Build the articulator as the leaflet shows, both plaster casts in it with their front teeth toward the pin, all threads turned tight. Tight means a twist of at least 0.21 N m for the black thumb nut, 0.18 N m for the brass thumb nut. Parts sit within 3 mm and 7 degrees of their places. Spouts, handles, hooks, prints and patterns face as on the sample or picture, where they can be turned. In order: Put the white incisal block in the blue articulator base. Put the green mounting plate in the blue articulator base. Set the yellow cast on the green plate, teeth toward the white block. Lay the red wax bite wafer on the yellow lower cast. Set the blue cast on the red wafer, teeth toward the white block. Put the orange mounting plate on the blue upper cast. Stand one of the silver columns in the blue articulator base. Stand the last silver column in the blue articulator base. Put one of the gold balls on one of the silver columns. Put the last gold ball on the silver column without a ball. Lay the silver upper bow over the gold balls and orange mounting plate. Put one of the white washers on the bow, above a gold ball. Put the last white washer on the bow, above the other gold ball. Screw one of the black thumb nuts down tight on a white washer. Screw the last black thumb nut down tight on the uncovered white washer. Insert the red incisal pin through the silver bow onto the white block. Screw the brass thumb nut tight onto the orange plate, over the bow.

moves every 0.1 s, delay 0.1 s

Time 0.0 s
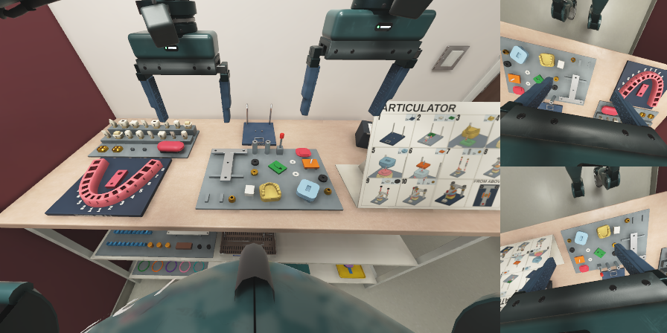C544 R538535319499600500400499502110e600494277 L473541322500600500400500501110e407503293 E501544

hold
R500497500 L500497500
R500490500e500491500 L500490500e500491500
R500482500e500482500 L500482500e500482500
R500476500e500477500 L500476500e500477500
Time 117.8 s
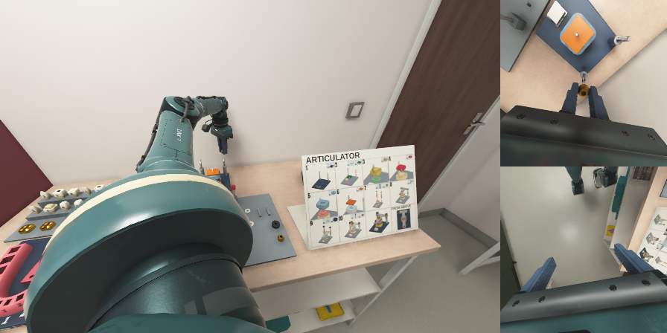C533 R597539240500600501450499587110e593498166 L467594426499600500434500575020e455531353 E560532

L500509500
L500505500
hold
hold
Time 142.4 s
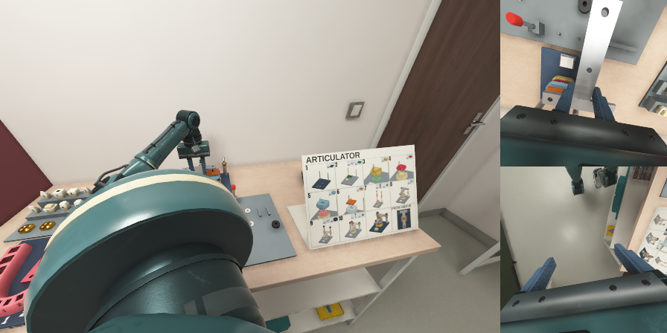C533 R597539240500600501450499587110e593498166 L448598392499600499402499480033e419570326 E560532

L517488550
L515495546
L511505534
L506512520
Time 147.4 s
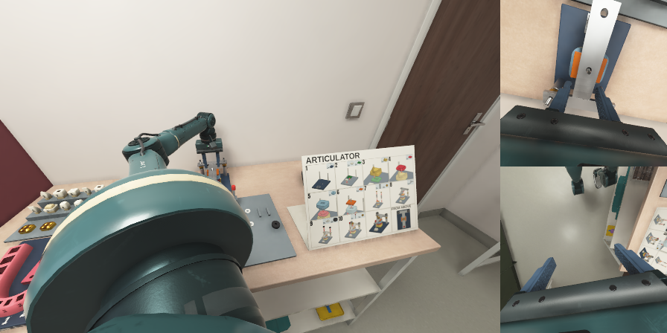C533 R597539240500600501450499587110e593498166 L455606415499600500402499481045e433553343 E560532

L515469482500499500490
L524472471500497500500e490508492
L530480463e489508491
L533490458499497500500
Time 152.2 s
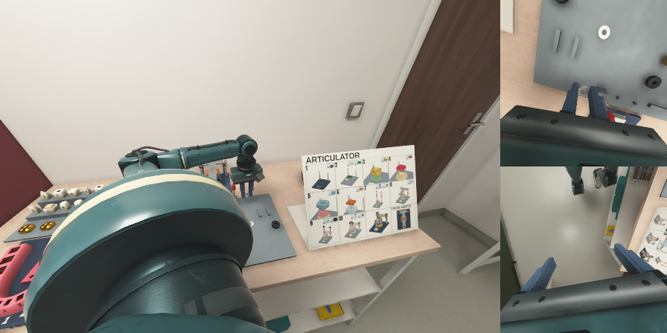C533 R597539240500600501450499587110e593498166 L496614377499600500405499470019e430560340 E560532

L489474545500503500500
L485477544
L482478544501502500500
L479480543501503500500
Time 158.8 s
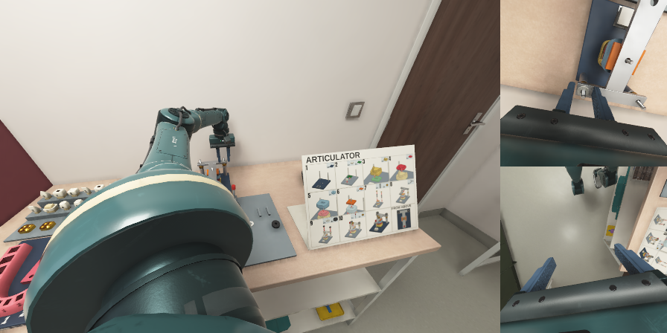C533 R597539240500600501450499587110e593498166 L468604425499600500402499481032e451537352 E560532

L507470483499500500503
L514475469499501500500
L518486458e468546486
L522495452e475549484
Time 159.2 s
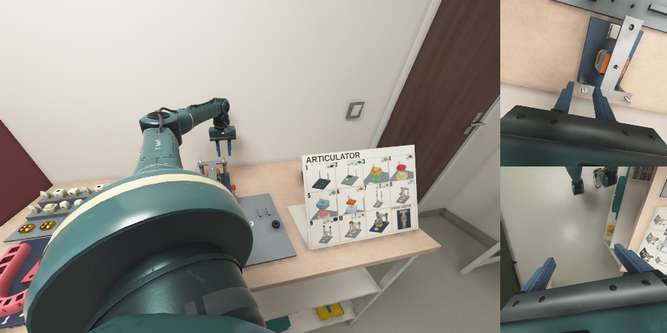C533 R597539240500600501450499587110e593498166 L470593418499600499402499481035e442542349 E560532

L519500449500499501500
L521505447
L521509448e486524485
L522512449e484510486
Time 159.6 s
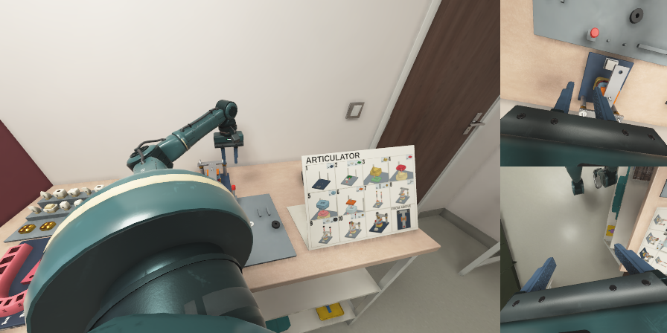C533 R597539240500600501450499587110e593498166 L479593397499600500402499481035e434561342 E560532

L522515448499500500500e486505488
L521517448e487503489
L521520449e489501491
L521523450e493501494
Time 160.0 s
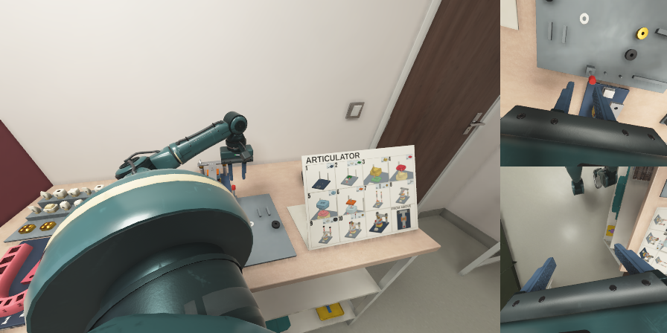C533 R597539240500600501450499587110e593498166 L488598376499600501402499481035e428564337 E560532

L520526452e496502496
L518530456e498501498
L516534460e500502499
L511533473e502503500
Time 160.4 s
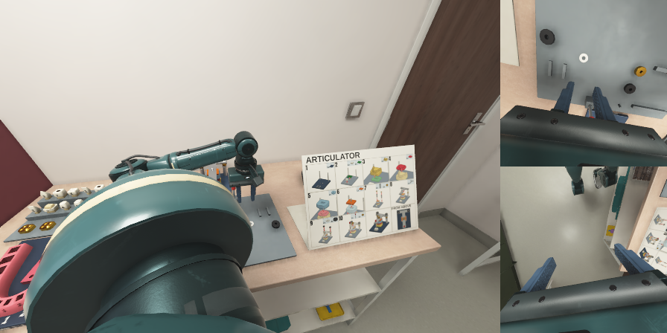C533 R597539240500600501450499587110e593498166 L497608357499600501402499481035e426564335 E560532

L506527486
L502519495
L501510498
hold
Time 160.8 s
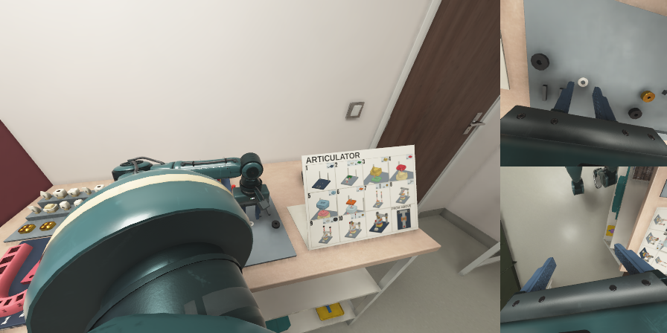C533 R597539240500600501450499587110e593498166 L500620349499600500402499481035e426565335 E560532

L500501500
hold
hold
hold
L500504500
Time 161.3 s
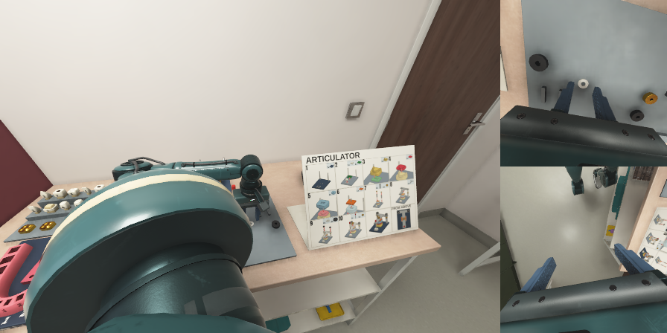C533 R597539240500600501450499587110e593498166 L500621349499600500402499481035e426565335 E560532

L500509500
L500513501
L500514501
L500510501
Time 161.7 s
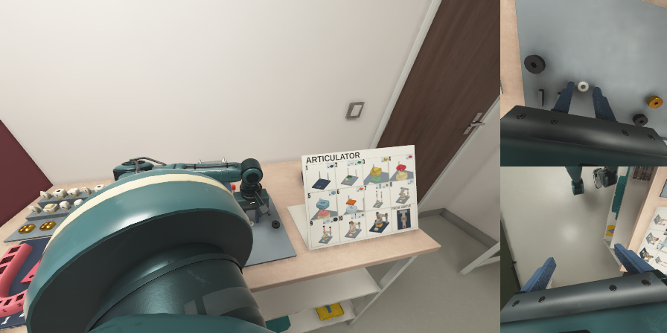C533 R597539240500600501450499587110e593498166 L500625350499600500402499481035e426565336 E560532

L500505500
hold
hold
L500500500500500500480
hold
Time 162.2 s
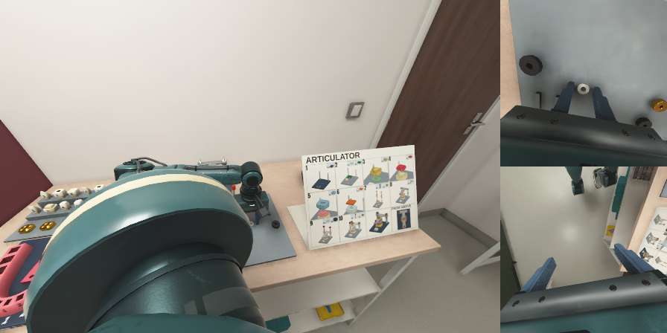C533 R597539240500600501450499587110e593498166 L500627350499600500402499481035e427565336 E560532

hold
hold
hold
hold
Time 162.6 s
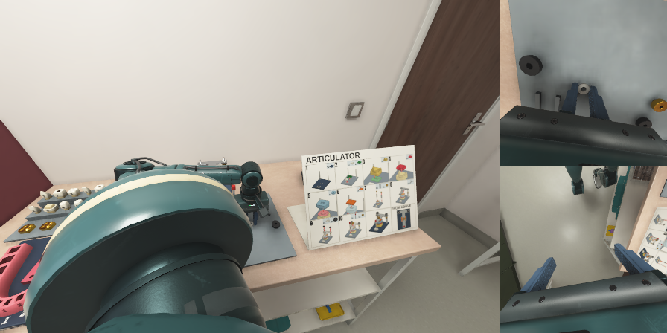C533 R597539240500600501450499587110e593498166 L500627350499600500402499481020e427565336 E560532

L501500500500500500493
L501500500500500500504
L500500500
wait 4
L499493500
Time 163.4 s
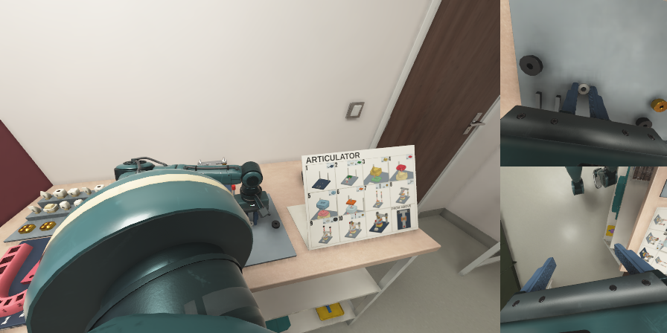C533 R597539240500600501450499587110e593498166 L500627350499600500402499481020e427565336 E560532

L497485501
L489476507
L479469514
L470467521
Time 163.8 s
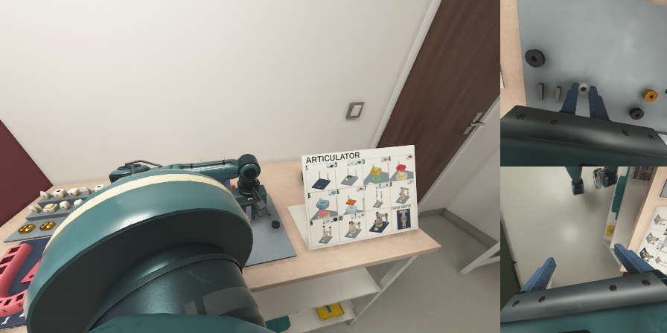C533 R597539240500600501450499587110e593498166 L497619352500600500402500481020e425567334 E560532

L465470525
L462473529e489504486
L462475531e492500491
L462477534e495498495
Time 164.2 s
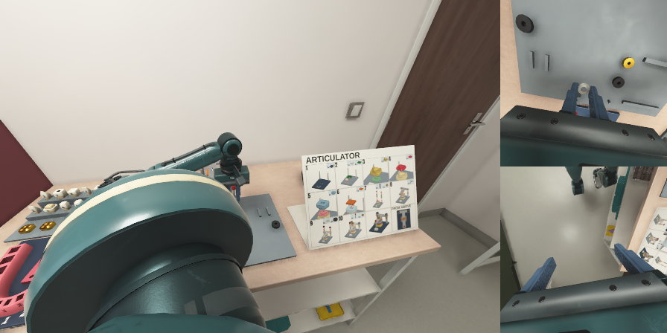C533 R597539240500600501450499587110e593498166 L482607362500600500402500481020e420571326 E560532

L463480535e498497499
L464481537e500495503
L465482539e501490507
L466484542
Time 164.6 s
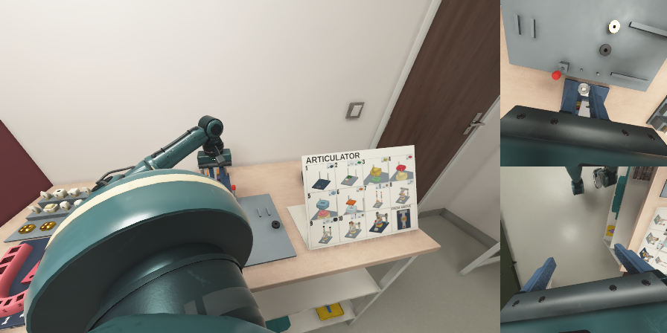C533 R597539240500600501450499587110e593498166 L467598377500600499402500481020e419570326 E560532

L467486543
L469487545
L471489546
L472492547
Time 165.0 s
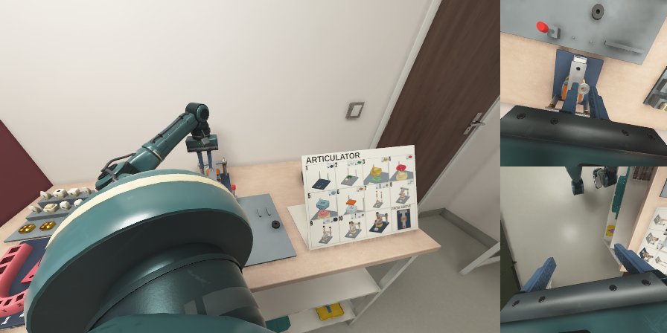C533 R597539240500600501450499587110e593498166 L454592394500600499402499481020e421565331 E560532

L473495549
L477502547
L481508544
L486513532
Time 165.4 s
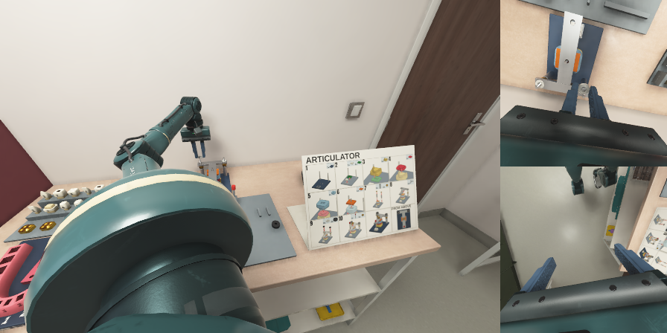C533 R597539240500600501450499587110e593498166 L443592413500600498402499481020e429555341 E560532

L491517520
L496515509
L498508504
L500503502
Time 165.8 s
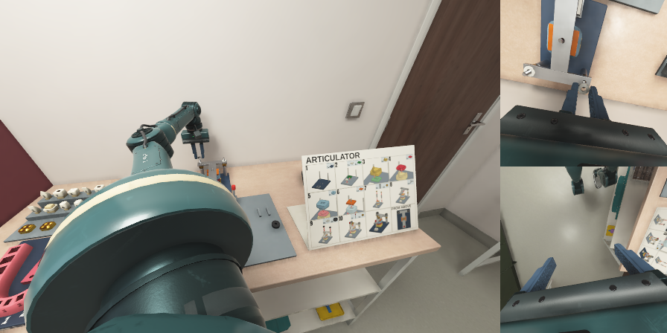C533 R597539240500600501450499587110e593498166 L440598421499600499402499481020e436548346 E560532

hold
L500500500
hold
hold
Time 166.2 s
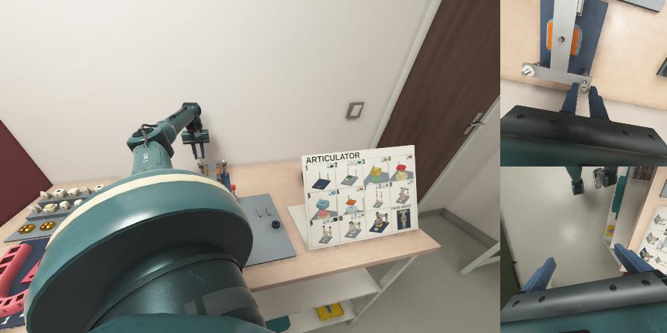C533 R597539240500600501450499587110e593498166 L440598421499600500402499481020e437548346 E560532

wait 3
L499502500
L499504499
L499505499
L500506500
L500506500
